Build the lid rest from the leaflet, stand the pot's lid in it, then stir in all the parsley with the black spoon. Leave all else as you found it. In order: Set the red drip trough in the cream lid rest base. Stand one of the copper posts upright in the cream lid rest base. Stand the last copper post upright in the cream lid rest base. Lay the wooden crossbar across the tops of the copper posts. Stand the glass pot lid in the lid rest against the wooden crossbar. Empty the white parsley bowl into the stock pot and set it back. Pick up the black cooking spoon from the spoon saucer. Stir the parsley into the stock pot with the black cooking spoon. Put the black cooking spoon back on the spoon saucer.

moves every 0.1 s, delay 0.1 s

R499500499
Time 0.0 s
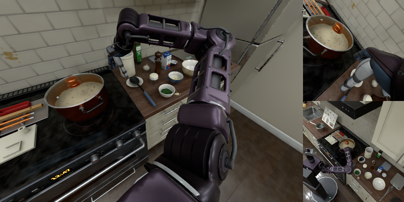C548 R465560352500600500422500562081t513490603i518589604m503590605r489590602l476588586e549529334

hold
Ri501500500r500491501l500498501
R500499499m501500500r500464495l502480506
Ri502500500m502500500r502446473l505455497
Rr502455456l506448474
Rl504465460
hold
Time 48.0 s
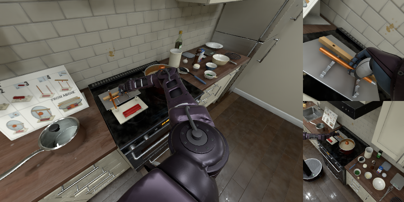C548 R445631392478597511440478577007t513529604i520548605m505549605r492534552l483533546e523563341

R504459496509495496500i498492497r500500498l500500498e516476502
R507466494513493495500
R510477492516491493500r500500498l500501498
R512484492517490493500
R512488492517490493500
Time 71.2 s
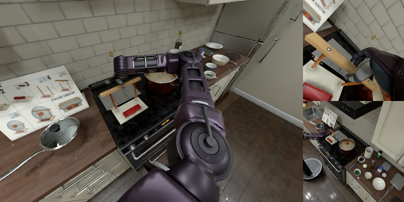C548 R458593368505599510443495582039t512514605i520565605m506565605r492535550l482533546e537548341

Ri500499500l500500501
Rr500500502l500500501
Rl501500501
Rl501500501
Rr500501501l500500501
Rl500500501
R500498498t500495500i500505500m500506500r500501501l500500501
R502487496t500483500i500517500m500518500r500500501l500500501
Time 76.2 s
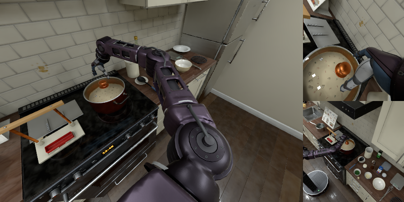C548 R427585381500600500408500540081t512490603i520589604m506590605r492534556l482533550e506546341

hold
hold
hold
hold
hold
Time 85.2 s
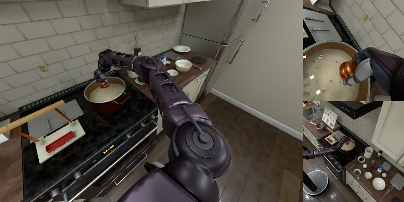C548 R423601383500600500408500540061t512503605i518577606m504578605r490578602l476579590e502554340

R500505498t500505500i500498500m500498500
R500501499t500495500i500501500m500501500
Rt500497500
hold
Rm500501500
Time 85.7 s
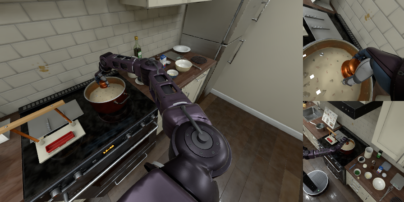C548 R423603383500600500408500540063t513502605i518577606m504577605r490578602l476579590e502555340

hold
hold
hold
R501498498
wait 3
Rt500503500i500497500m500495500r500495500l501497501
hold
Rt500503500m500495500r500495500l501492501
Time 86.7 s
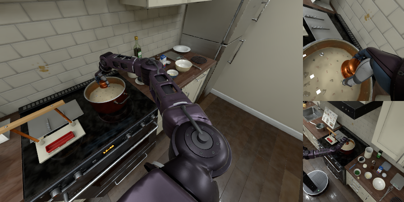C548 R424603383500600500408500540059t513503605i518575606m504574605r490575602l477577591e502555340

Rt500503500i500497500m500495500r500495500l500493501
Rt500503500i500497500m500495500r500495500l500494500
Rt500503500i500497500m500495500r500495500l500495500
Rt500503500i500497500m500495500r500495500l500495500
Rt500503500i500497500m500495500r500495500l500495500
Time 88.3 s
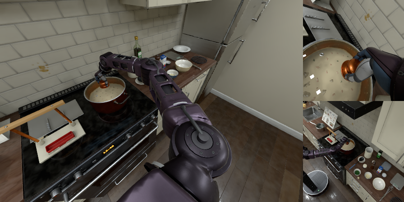C548 R424603383500600500408500540031t513517604i518561605m504561605r490556602l477556592e502555340

Rt502527491i499484496m500491498
R500493499t501523492i499487497
R500486499t501526491i499485496m501490497r500499500
R500475496t501525491i499485496
R500464491502498500500t500522493i499486497
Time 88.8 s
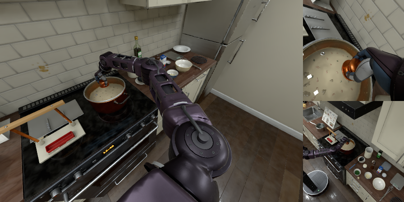C548 R424600383500600500408500540026t514522603i518559604m503561605r489557603l477558592e503554340

R502459481506496501500t501525491i499485496m501489496
R504463469511493503500t501529489i499483495m501488496r500495498e529481505
R506472460514490504500t502530488i499482495m501487496e533484505
R506478455516489504500e532488503
R506482455516489504500r501496499
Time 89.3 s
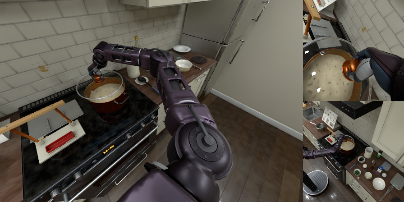C548 R425585371495599516405491529026t514522603i519559604m503561605r489556602l477558592e515546342

R505484455516489504500
R505485456515489504500
R506484455516489504500
R506484455516489504500t500530487m500487495r500499499
R504486456516489504500
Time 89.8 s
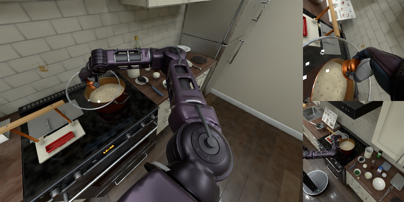C548 R427577350484590541402479506026t515522603i519559605m504561605r490555602l477558592e524544342

R499491457516489504500
R491497459516489504500t500530488r501496499
R483504461516489504500e476504499
R476510463516489503500e468507498
R472513463516489504500e463511496
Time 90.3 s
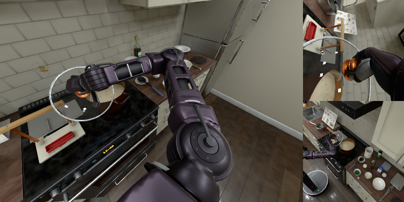C548 R423575333470576558405474484025t514522603i519559605m503561605r489555602l477558592e518546342

R471515462516488504500e463514495
R472514463516489504500e462514493
R473514464516489504500
R472515464517489505500
R472514464517489505500
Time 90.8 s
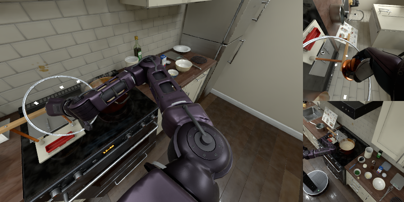C548 R408582316454556569412477459025t514522603i519559605m503561605r490555602l477558592e499552339

R471515465516489505500t499529488r501498499e465515483
R469516468516489504500e467512482
R468517475515490504500e471512482
R469517484514491503500r500496499
R473514492511493503500
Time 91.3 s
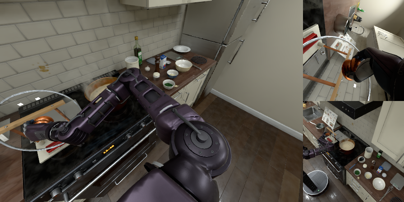C548 R392591301437532571423485438025t514522603i519559605m503561605r490555602l477558592e482561331

R479511498507495502500
R486506501504497501500t498529488m501486494r501498499
R494502501502499501500
hold
Ri497482495r501496499
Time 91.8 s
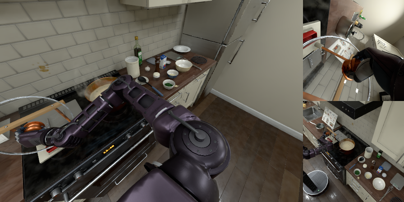C548 R382596300431522569428491431025t514522603i519559605m503561605r490555602l477558592e477565327

hold
hold
R499499500
R498499502
R497500503500500499500
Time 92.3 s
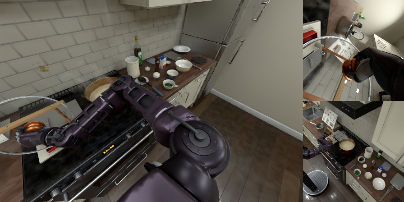C548 R382596300431522569428491431025t513522603i518559604m503561605r490556602l477558592e477565327

R498501503
R498502502
R498503501499500500500
R498502501
R498503500500500499500
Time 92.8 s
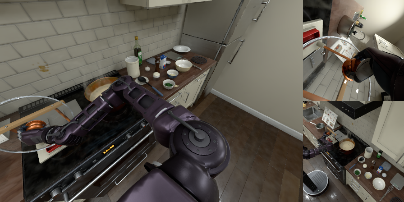C548 R380598302431524569428491431025t513522603i518559604m503561605r490556602l477558592e477565327

R499503500500500499500
R500504499t498529489i499483495r501495498
R500504499499500500500
R500504499
R500504499
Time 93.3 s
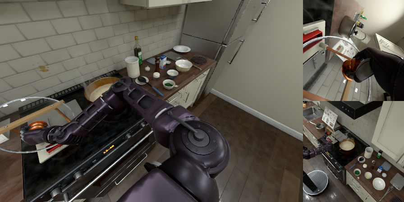C548 R380601303432526568428491431025t513522603i518559604m503561605r490556602l477558592e477567326

R500504499500500500500
R500503499500500499500
R500502499
R499502499499500499500
R499502499
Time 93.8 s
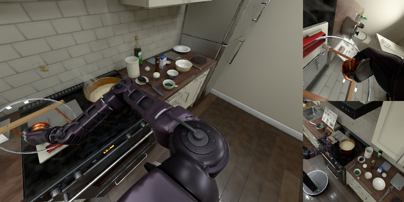C548 R379604303432528568428492431025t513522603i519558604m503561605r490555602l477558592e477568326

hold
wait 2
Rt499527490i498484496m501487495r501494498
R500500498t498514497i499492499m501493498r500497499
Rt500499500i500501500m500501500r500501500
Rt500498500i500503500m500502500r500503500l500503500
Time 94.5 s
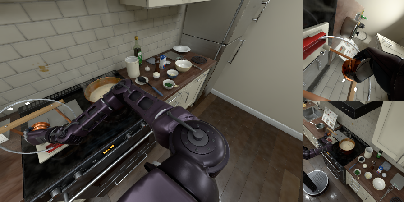C548 R379604304432529568428491431026t513521603i518558604m504561605r490556602l477558592e476569326

R500500498t500497500i500505500m500505500r501505500l500505500
Rt500488501i500513501m500512500r500516500l500515500
Rt499479500i499521500m500517499r501519500l500517499
Rt499478500i499516501m500513500r500518500
Rt500489500i499508500m500506500l501506499
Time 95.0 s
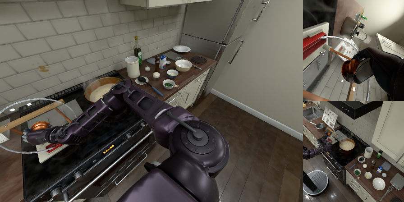C548 R379604304432528568428491431058t513505604i518575605m503575605r490573603l477574592e476569326

Rt500498500r499504499l501502499
Rt500503500i500499500l500503499
hold
hold
hold
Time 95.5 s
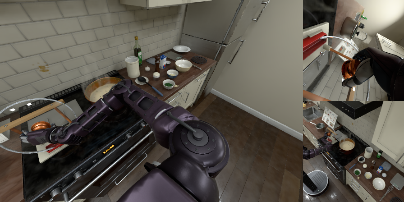C548 R379604304432528568428491431066t512500604i518579605m503578605r489580602l477579590e477569326

R509494490t500508500i500493500m500493500r500492500l500494502e500493502
R520488481t500513500i500489500m500488500r500487500l500489502e503490505
R533482475499501500500t500513500i500489500m500488500r500487500l500489501e507489508
R542481478498504500500t500512500i500489500m500488500r500487500l500488500
R547486495496508501500t500511500i500488500m500489500r500490500l500490500
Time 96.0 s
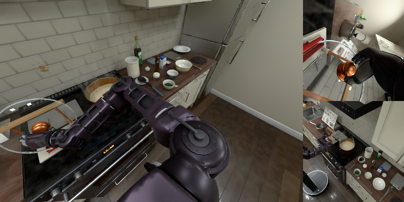C548 R386601298432529568428491432046t513510604i517569606m503568606r489569602l477570592e478566328

R548494515493512502500t501507499i500495499m500498499r500495500l500495500
R547501530492515503500t500501500i500496500m500496500r500497500l500496500e537510518
R546503535491516503500t500501500m500499500r500498500e539507517
R545504536491515503500t501512498i500491499m500494499e544511514
R544504535491515503500t500502500i500498500m500498500e552521511
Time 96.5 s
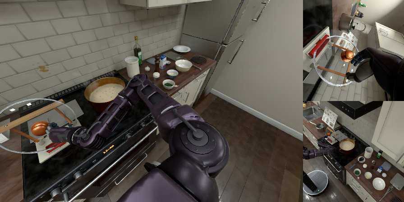C548 R410598305445535576416481449028t513519604i517560605m503560605r489559602l477560592e493568335

R544504536492516503500t501510498i500494499m500496499e556527506
R544504536492516503500t499495501i500503500m500501500e558525502
R545503536492515503500i500502500m500501500e556514500
R544503535492515503500e551500501
R543503535492515503500e547490501
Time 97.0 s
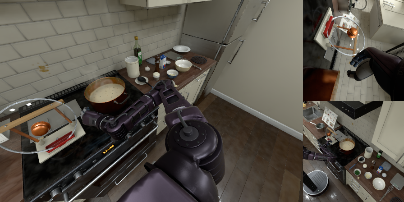C548 R433600324464545582408470476020t513524604i518556605m503557605r489558602l477560592e520578338

R543504535492515503500e545484500
R543504536492515503500
R544504536492515502500
R544504537492515502500
R544504536491515503500
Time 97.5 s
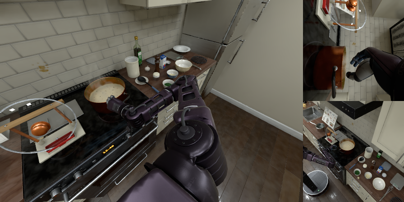C548 R458603344485557581407464508024t512521604i518557605m503558605r489558602l477560592e547568336

R544506537491515503500
R544507536492515503500
R543508536492515502500
R543509536492515502500
R543509537491515503500
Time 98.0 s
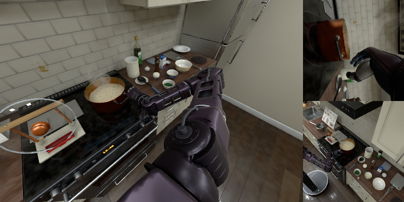C548 R481607363501568573415462537024t512521604i518557605m503558605r489558602l477560592e563556330

R543509536491515503500
R543509536492515503500
R543509537492515502500
R543509537492514502500
R543509536491514503500
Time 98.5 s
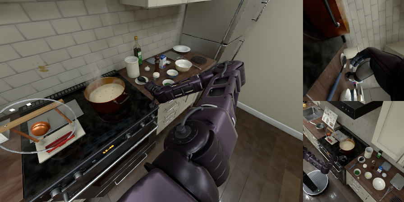C548 R502611379514578561428465560024t512521604i518557605m503558605r489558602l477560592e569549326

R544509536491515503500
R544509536492515502500
R544509537492515502500
R542509537492514503500
R538508533493513503500
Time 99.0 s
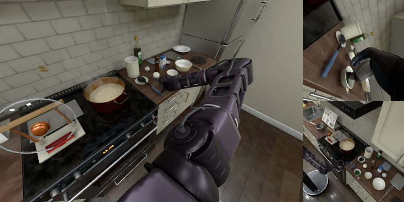C548 R525617397523587544448473581024t512521604i518557605m503558605r489558602l477560592e571547324

R533507527494511502500
R524504520495508501500
R517503514497506500500
R509501507499504500500
hold
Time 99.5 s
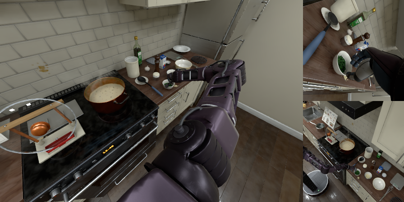C548 R541620410526592530465481592024t512521604i518557605m503558605r489558602l477560592e568550326

R499499499500500500500
hold
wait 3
R499500499
R498500500
hold
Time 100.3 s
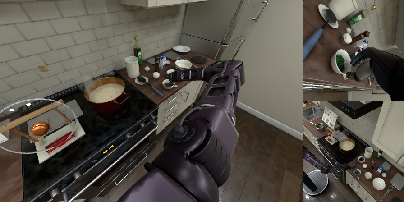C548 R542621411526592529465481592024t512521604i518557605m503558605r489558602l477560592e568550327

hold
hold
R499511499
R498523499
R498529499
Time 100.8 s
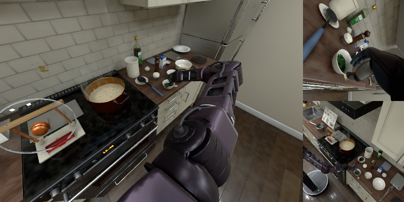C548 R541623411526592529465481592024t512521604i518557605m503558605r489558602l477560592e568551327

R498527499
R499522498
R499515498
R500507499
hold
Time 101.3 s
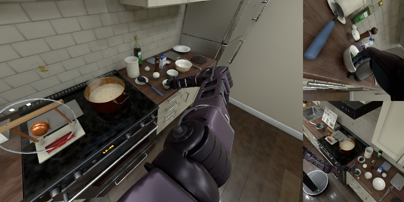C548 R541635411526592529465481592024t512521604i518557605m503558605r489558602l477560592e564557329

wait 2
Rt500505500i500496500m500496500r500496500l500495500
hold
Ri500496500m500496500r500496500l500495500
Rt500504500i500496500m500496500r500496500l500495500
Rt500503500i500496500m500496500r500496500l500495500
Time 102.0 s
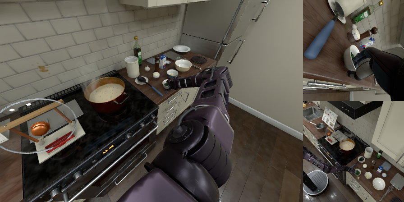C548 R541635411526592529465481592015t513525604i517553605m503554605r489554602l476555592e564557330

Rt500503500i500496500m500496500r500496500l500495500
Rt500504500i500496500m500495500r500496500l501494500
Rt500504500i500496500m500495500r500496500l501494500
Rt500504500i500495500m500495500r500495500l500495500
Rt500504500i500495500m500495500r500495500l500497500
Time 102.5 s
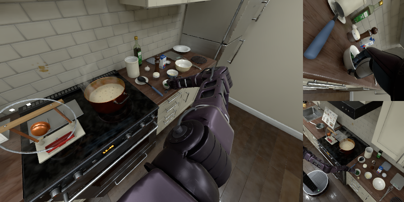C548 R541635411526592529465481592004t513531604i518548605m503547605r489548602l477546592e564557330

Rt500504500i500495500m500495500r500497500
Rt501507497i500497498m500499499r501499500l500498500
Rt502521490i499490495m500497497r501497499
Rt504532481i499484491m501494495r501496498
R499496499501500501500t504532481i499482491m501492495r500495498
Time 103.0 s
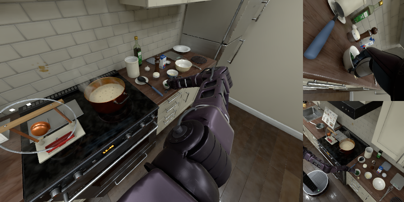C548 R541635411526592529465481592000t513534604i517546605m503544605r490546602l476543592e564557330

R499488498503500501500i499481490m501491496
R500476498505500502500i500480490
R500464498506500502500t503529483
R500454499505500502500m499491495r501495498
R499446499503500501500e517479487
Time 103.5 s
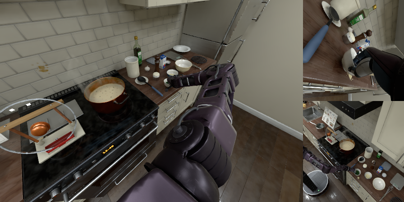C548 R541627411524591534466475590000t515535603i518546605m505544605r489545602l476543592e567552327

R499442498
R498441498
R490447494500498500500
R475458487500495501500
R460472481499492502500t501529483i498479489m501493496
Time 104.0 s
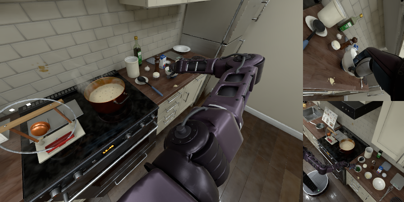C548 R538597409523590537465472589000t515535603i518546605m503543604r489544602l476543592e574540320

R452487477499491502500
R448496475498490502500
R447499474498490502500
R447499474498490502500
R447499473499490503500
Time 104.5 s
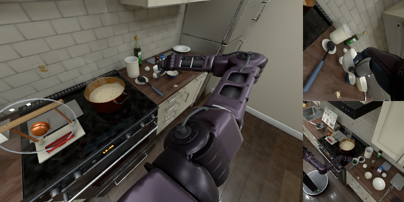C548 R517592399515592537453473584000t514535603i518546605m502543604r489544602l476543592e573542322

R447498473499489503500
R448498474499489502500
R448499474498489502500t500528483m502492495r501495498
R447499474498490503500
R447498474498490503500
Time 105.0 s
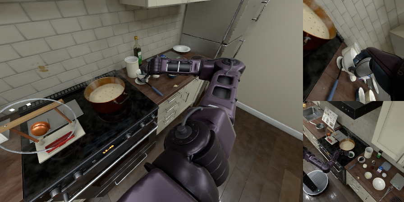C548 R490592387505593537439474575000t514535603i518546605m502543604r489544602l476543592e565550329

R448498474498490502500e472520515
R449498474499490502500e469518514
R449498474499490503500e466516513
R448499473499489503500e465518511
R448499474499489503500t499528484m500493496r501494497
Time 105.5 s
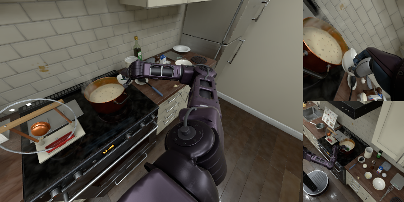C548 R461591373493594533427473563000t514535603i518546605m504543604r490544602l476543592e547562338

R448499474498490502500
R449498474498490502500
R449498474497490503500
R451497475496490505500
R461496481492492507500
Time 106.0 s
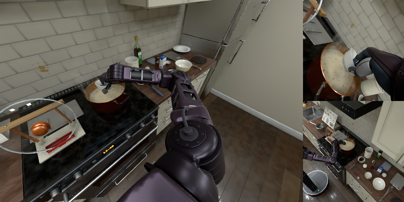C548 R437591362485595528419472551000t514535603i518546605m502543604r490544602l476543592e529569340

R478495490487495509500
R494494499483498510500
R503494504482499510500
R504495505482500510500e515498500
R503495504482500510500e513498500
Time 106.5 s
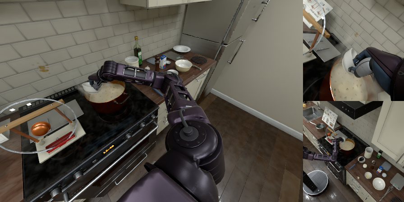C548 R426590357470595504419472551000t514535603i518546605m502543604r490544602l477543592e524571340

R502495503484500510500e511498500
R503496503486500509500t498528485m502492496r500495498e509501499
R502497502490501506500
R502498500495501503500
Rt498528484m500494497
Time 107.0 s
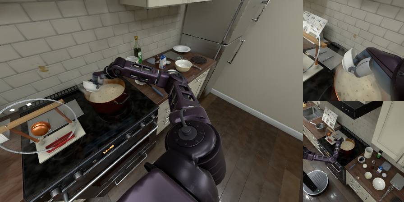C548 R427588359455587479423475559000t514535603i518546605m504543605r489543602l477543592e529571340

R500499498500500500500
hold
hold
hold
Ri498478488m500493496r502494497
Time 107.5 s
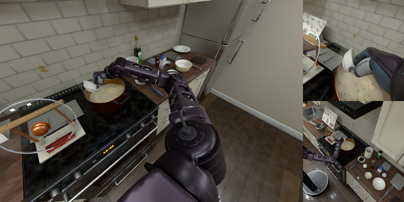C548 R427588359455587479423475559000t514535603i518546605m504543605r489543602l477543592e529571340

hold
R501499498
hold
Rr500495497
R500499498
hold
R500499498499499501500
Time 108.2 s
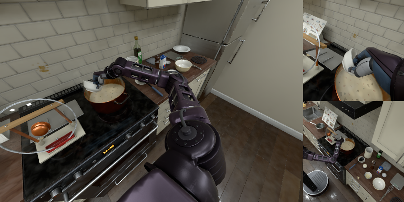C548 R427588359455587479423475559000t514535603i518546605m503543604r489543601l477543592e529571340

R502498501494499503500
R503498504489500506500
R504498506485500508500
R505498507483500509500
R505498507482500510500
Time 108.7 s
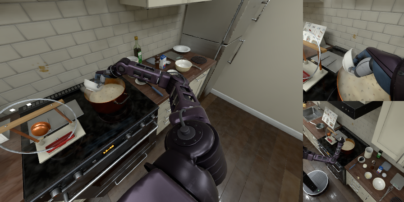C548 R428587360449578465425478562000t514535603i518546605m503543604r489543601l477543592e530572339

R505498507483500510500
R504499507484500510500t497528484r501496498
R505499508485501509500
R505499508484501508500
R505499507485500508500
